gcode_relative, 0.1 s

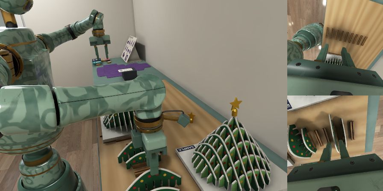R 442 -462 105, -1 0 -100, 0 -100 0, 24. L 380 280 277, 0 0 -100, 100 0 0, 40. Base. Camera 347 -852 472, 20 90 -38, 97 -25 -8

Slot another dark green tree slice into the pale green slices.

T1 G91 G1 X0.3 Y0.0 Z-2.4
